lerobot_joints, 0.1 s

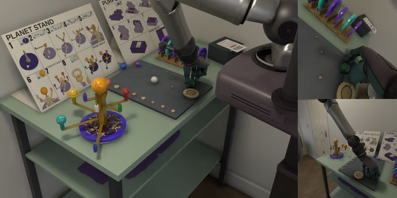R joints -32 75 -39 111 21 2 74, 450 -127 31, 0 0 -100, 24 -97 0, 41, tips 14 19 125, 24 74 125, 6 75 125, -9 40 66, -22 39 60. Torso joints 863. Base. Camera -308 833 764, 60 -57 -56, -69 -72 0
{"j1.pos": -32.2, "j2.pos": 75.3, "j3.pos": -38.7, "j4.pos": 111.0, "j5.pos": 21.4, "j6.pos": 1.9, "j7.pos": 74.2, "grip.pos": 42, "thumb_x.pos": 14.5, "thumb_y.pos": 18.6, "thumb_z.pos": 124.8, "index_x.pos": 24.1, "index_y.pos": 74.0, "index_z.pos": 125.1, "middle_x.pos": 6.1, "middle_y.pos": 74.7, "middle_z.pos": 125.1, "ring_x.pos": -9.4, "ring_y.pos": 40.2, "ring_z.pos": 65.7, "little_x.pos": -21.6, "little_y.pos": 38.9, "little_z.pos": 59.7, "t1.pos": 863.2, "forward.pos": 0.0, "left.pos": 0.0, "turn_left.pos": 0.0}

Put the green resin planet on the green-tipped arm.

{"j1.pos": -32.3, "j2.pos": 75.3, "j3.pos": -38.7, "j4.pos": 111.0, "j5.pos": 21.4, "j6.pos": 1.9, "j7.pos": 74.2, "grip.pos": 35, "thumb_x.pos": 15.5, "thumb_y.pos": 25.6, "thumb_z.pos": 123.8, "index_x.pos": 24.1, "index_y.pos": 69.0, "index_z.pos": 125.1, "middle_x.pos": 6.1, "middle_y.pos": 68.7, "middle_z.pos": 125.1, "ring_x.pos": -9.5, "ring_y.pos": 40.3, "ring_z.pos": 65.8, "little_x.pos": -20.7, "little_y.pos": 39.1, "little_z.pos": 60.0, "t1.pos": 863.2, "forward.pos": 0.0, "left.pos": -0.1, "turn_left.pos": 0.0}
